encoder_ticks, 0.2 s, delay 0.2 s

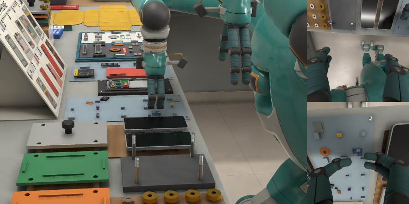R joints 123 46 -77 111 98 -88 2, 425 -8 17, 1 0 -100, 0 100 0, 26, tips 0 -22 129, 12 21 130, -12 21 130. L joints 134 93 -52 135 -44 106 -8, 293 228 200, 0 0 -100, 0 -100 0, 126, tips 0 75 145, 12 -74 147, -12 -74 147. Torso joints 338. Base. Camera 561 1205 526, -10 -92 -38, -99 11 1
3451,2567,1174,3313,3163,1049,2076,26,0,-22,129,12,21,130,-12,21,130,3569,3110,1456,3578,1550,3258,1958,126,0,75,145,12,-74,147,-12,-74,147,338,0,0,2048

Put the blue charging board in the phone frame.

3439,2564,1154,3345,3142,1072,2106,26,0,-22,128,12,21,130,-12,21,130,3564,3112,1454,3582,1547,3254,1956,126,0,75,145,12,-74,147,-12,-74,147,340,0,0,2048
